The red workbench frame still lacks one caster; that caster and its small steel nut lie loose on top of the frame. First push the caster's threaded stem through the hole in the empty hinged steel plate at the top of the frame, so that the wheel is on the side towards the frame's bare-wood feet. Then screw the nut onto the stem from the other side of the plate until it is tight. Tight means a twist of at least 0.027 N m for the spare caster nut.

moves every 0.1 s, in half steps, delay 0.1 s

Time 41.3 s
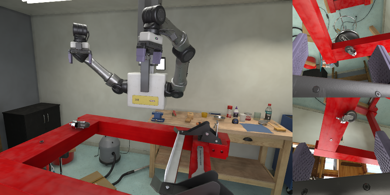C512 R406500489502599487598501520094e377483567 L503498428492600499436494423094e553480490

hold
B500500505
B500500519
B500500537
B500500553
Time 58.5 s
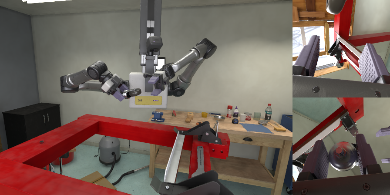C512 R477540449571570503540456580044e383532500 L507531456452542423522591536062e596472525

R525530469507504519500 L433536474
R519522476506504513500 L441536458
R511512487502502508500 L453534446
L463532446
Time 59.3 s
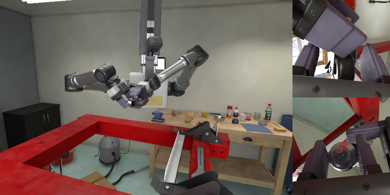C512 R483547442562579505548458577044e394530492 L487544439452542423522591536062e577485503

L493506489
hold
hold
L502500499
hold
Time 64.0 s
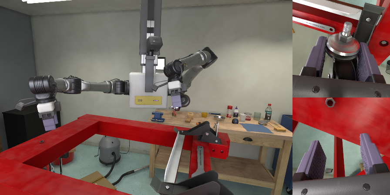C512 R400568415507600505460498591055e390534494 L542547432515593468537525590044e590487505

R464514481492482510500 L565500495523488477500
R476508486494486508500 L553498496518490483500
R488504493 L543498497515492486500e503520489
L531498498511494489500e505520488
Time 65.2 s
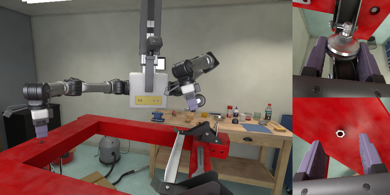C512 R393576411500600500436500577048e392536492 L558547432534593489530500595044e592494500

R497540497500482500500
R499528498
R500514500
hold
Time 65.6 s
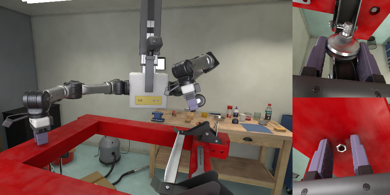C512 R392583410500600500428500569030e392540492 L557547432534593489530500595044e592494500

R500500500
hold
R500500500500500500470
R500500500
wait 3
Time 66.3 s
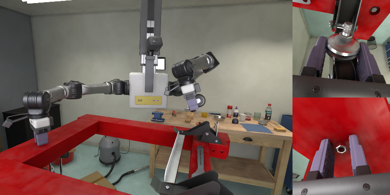C512 R392583410500600500428500569022e392540492 L557547432534593489530500595044e592494500

hold
R500496500
R500480500
R502460499
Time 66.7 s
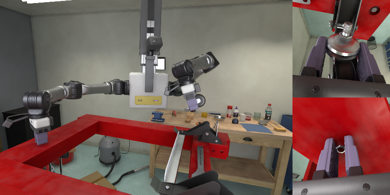C512 R392583410500600500428500569014e392540492 L557547432534593489530500595044e592494500

R513438503498494499500
R531428508495488497500
R561442519491474496500
R591462530488462493500
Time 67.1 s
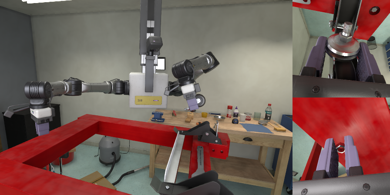C512 R395571411501600498425502566014e391535493 L557547432534593489530500595044e592494500

R607478536485456492500
R611484536483456492500
R613488536483454492500e485498514
R613488536485454492500
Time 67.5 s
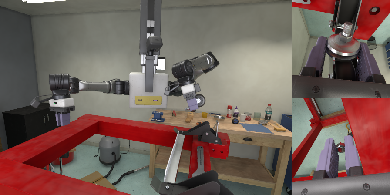C512 R416565418507599488409511540014e384534498 L557547431534593489530500595044e592494500

R611486536485454492500
R614486538483454492500
R614486538483454492500
R614488538485454492500
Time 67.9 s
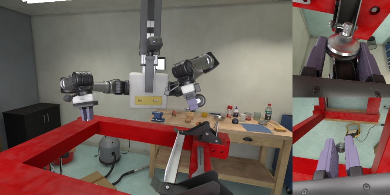C512 R440562426517597481402519506014e384534499 L557547432534593489530500595044e592495500

R613488536485454492500
R613486536483454492500e525498479
R609486537483456492500e533494475
R607486537486458493500e534496474
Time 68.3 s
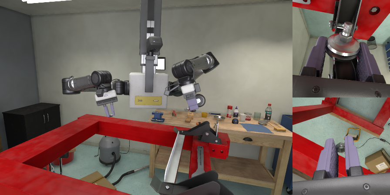C512 R464559434530593477407523471014e388534495 L557547432534593489530500595044e592494500

R598488534486460493500e536500474
R587488531488464493500e535500476
R573490526490470494500
R561492521491476496500
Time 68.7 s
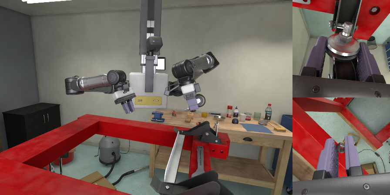C512 R485557442541589478421522443014e396534489 L557547432534593489530500595044e592494500

R548494516493480496500
R534496512495486497500
R519498507498492499500
hold
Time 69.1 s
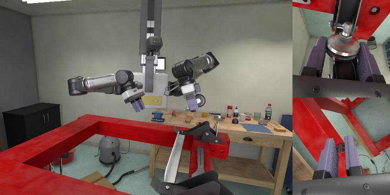C512 R496555446546586480431521430014e402534486 L557547432534593489530500595044e592494500

hold
hold
B501503500
B504513500
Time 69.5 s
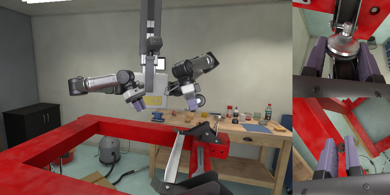C512 R497555446547586480432521429014e402534486 L557547432534593489530500595044e592494500

B508527500
B512541501
B516550501
B518556501
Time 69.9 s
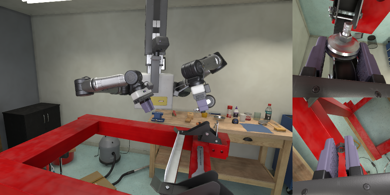C512 R510555443547586481432521429014e412534483 L571547429534593489530500596044e602494498

R501498498 B517558501
B516556501
B515549501
B513539501
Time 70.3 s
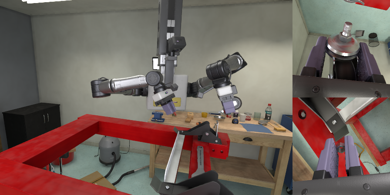C512 R535555437547586481432521429014e437534477 L596547423534593489529500596044e627494492

B509526501
B503512500
hold
hold
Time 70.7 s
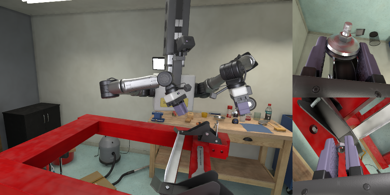C512 R546555434547586481433521429014e450534473 L606547420534593490529500596044e640495489

hold
hold
hold
hold
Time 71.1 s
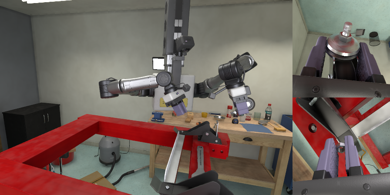C512 R545555435547586481433521429014e450534474 L605547420534593489529500596044e640494489

L490516501
L480534503
L471548506500502500500
L467548507
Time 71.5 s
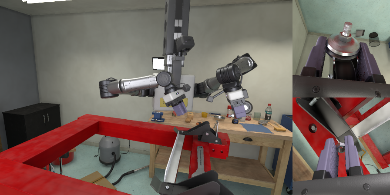C512 R545555435547586481433521429014e450534474 L603552421534593490529500596044e639496488

L465538507
L465524509e477502492
L471512508
L475508509
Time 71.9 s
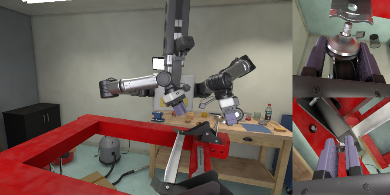C512 R545555435547586481433521429014e450534474 L596559422534593489530500595044e636498485

L479508508
L481508507
L483506505
L483504505
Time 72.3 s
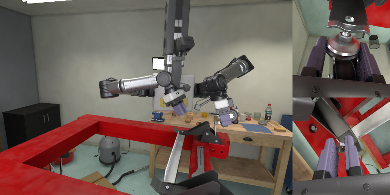C512 R545555435547586481433521429014e450534474 L591561424534593489530500595044e633499484

L485504504
L488504503
L492502502
L494500502
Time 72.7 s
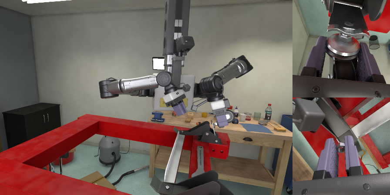C512 R545555435547586481433521429014e450534474 L588562425534593489530500595044e631499483

L496500501
hold
hold
hold
L496502501502500506500
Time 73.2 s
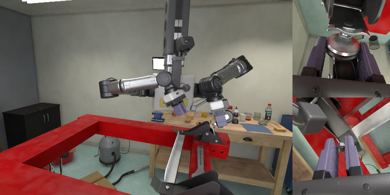C512 R545555435547586481433521429014e450534474 L588563425534593489530500595044e631499483

L492506502503500512500
L490508503506500515500
L492508502508500521500e520512499
L500508500509500527500e535516501
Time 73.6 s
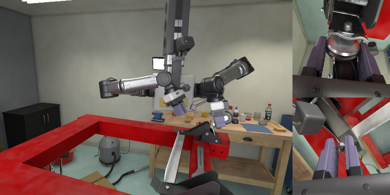C512 R545555435547586481433521429014e450534474 L586564425525596492530500595044e633501483

L510506497508500531500e546524500
L513504494508500531500e551528503
L515504494510500530500e547530504
L517506493511500532500e547534504
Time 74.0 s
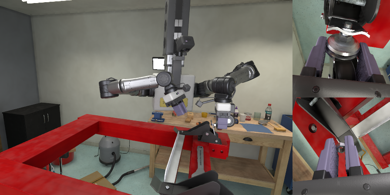C512 R545555435547586481433521429014e450534474 L588566425503600499530500595044e641506483

R502498499 L517508493511500534500e549540505
R512494499 L517510493512500536500e547542506
R526488495501498502500 L517510493512500538500e545548505
R540484494 L517512493512500538500e541550506
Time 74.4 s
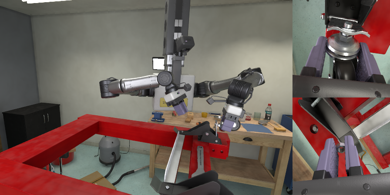C512 R547554434547586481433521429014e451534473 L591568424477597508530500595044e651514484

R550480493501498502500 L517514493512500538500e536550505
R560474492501498504500 L517516495511500534500
R570472490501496504500 L517516493508498531500
R579482487503496503500 L515518496508500529500
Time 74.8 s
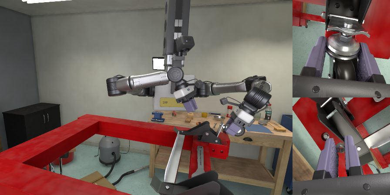C512 R558549433545588483434519428014e461530469 L595571423452586515530500595044e659525485

R583494484503496503500 L514518496510500528500
R582508480501496504500 L512520497510500528500
R575520478501498504500 L507520496510500528500
R569526478501498504500 L506520498510500528500
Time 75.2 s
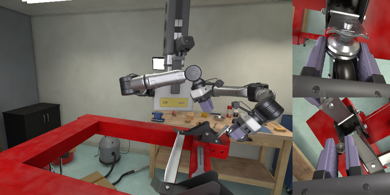C512 R575549429542589486435519426014e480527465 L598575422434572521530500595044e664535486

R561528480 L504520499509500527500e507554502
R550532485501498502500 L502520499510500528500e502562499
R540536487501498502500 L500520500510500528500e501564504
R530534490 L498518501509500527500e497562503
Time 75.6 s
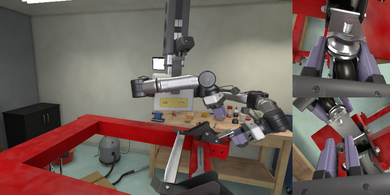C512 R588556425541590487436518425014e494530463 L599579421420555525530500595044e665547486

R523532494 L498514501506500523500e494558502
R513528494 L496508499504500514500e494534500
R510522497
R506512498
